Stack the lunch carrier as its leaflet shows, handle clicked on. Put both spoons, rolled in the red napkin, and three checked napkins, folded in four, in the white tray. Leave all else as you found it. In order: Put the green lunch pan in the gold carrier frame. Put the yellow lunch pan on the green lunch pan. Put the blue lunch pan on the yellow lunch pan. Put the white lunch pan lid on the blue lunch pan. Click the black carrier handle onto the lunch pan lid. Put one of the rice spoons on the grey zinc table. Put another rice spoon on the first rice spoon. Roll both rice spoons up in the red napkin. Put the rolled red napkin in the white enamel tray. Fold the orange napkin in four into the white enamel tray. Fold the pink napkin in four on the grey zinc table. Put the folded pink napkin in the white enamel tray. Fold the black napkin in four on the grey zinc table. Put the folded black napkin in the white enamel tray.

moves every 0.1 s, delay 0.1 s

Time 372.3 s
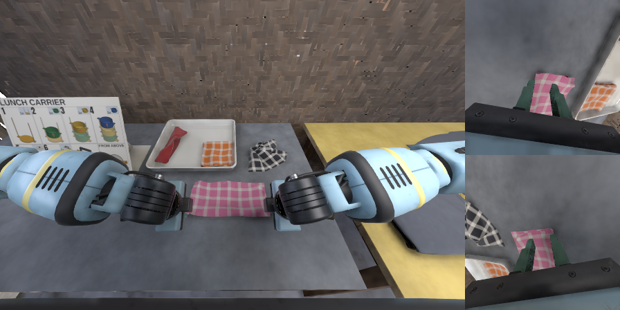C546 R531614303500594534501534406029e607545287 L464614302499594534499466594029e389545285 E500546

R500492502491500500500 L499492501491500500500
R500497500497500500503 L500497500497500500503
hold
L500500500
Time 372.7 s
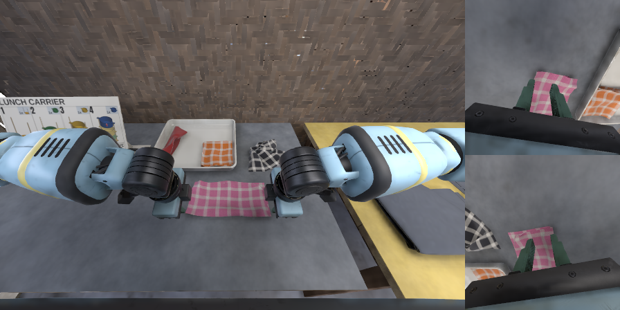C546 R531610304500598521501521402032e607541287 L464611303500598521499479598032e389542284 E500546

hold
hold
R496498507498492500500 L503499500499492498500
R492497514496485500500 L506498499498485497500
R491496517496482499500 L508497499497482497500
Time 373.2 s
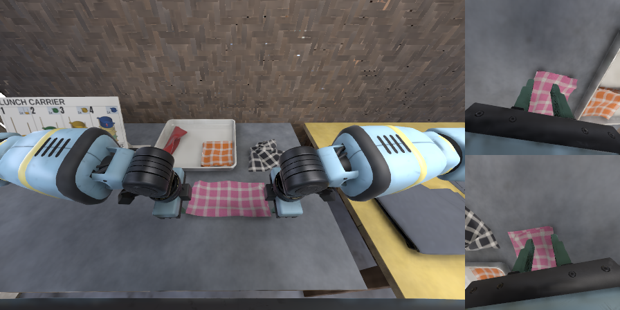C546 R530610306498598519509519402032e607541287 L465610303500598520491480598032e390542285 E500546

R491497516496482499503 L508498499497482496503
R491496516496482499500 L508497499497483496500e507499504
R491496515496482499500 L508497498497483496500e507498504
R491496516496482500500 L508497499498482496500
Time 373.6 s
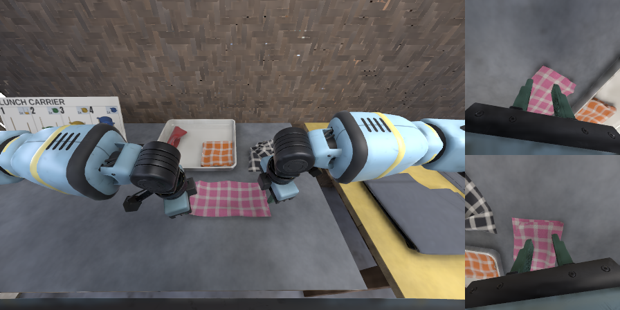C546 R526609313496599512535513407035e603540289 L468609302500599515465486593035e392542287 E500546

R491497516496482500500 L508498499497482496500
R491496516496482499500e487497506 L508497500497483496500
R491496516496482499500e484498507 L508497499497483496500
R491496516496482499500e484500507 L508497499498482496500
